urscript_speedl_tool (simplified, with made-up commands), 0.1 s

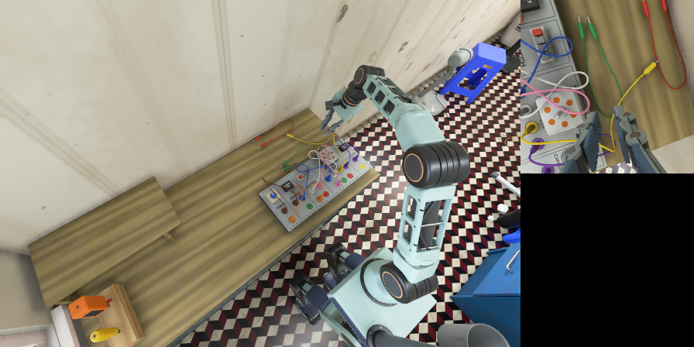R 303 761 621, -17 98 8, -56 -17 81, 20. Base. Camera 952, 4 88 47, 100 -4 0

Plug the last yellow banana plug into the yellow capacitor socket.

speedl(in_tool([0.002, 0.061, 0.100, -0.52, 0.42, 1.01]), a=5)
rq_move(219)
set_base([0.000, 0.000, 0.00])
